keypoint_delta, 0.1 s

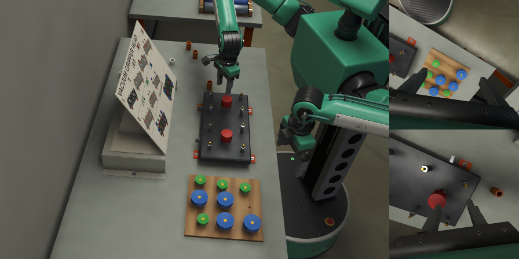R 170 1038 1238, 0 100 0, -50 0 87, 53. L 320 887 755, 0 100 0, 28 0 -96, 110. Base. Camera 1151, 4 72 69, 100 -5 0

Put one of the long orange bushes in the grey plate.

R483511544505500513496500486 L499500501501499500501500500 B500500500
